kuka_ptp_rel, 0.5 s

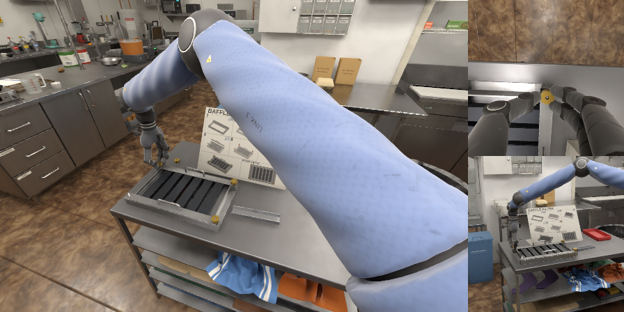R joints 113 -18 -147 57 -38 49 -153, 935 214 63, 0 0 -100, 88 -48 0, 14, tips 0 -20 177, 15 17 178, -15 16 177. Torso joints 651. Head -9 35. Camera 145 -13 633, 80 -13 -58, -15 -99 0

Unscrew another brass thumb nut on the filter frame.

PTP_REL {A1 -4.65, A2 2.28, A3 11.11, A4 -5.06, A5 -17.51, A6 -6.15, A7 31.01}
GRIP(28.5)
SET_thumb({thumb_x 0.0, thumb_y -11.8, thumb_z 2.2})
SET_index({index_x 0.0, index_y 12.5, index_z 1.2})
SET_middle({middle_x 0.0, middle_y 10.8, middle_z 2.0})
SET_torso({t1 1.1})
